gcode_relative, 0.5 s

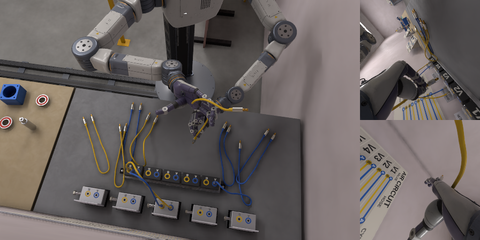R 685 -273 472, 72 -60 36, 58 80 18, 96, tips 15 -36 107, 21 129 108, 4 130 109, -13 130 105, -31 125 84. L 629 -195 136, 76 -61 -21, 63 77 5, 0, tips 15 -36 125, 23 -45 124, 6 -50 126, -10 -41 61, -22 -40 56. Base. Camera 962 -377 1184, -36 12 -92, 34 94 -1

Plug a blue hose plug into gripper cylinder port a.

T1 G91 G1 X36.1 Y-20.9 Z2.6
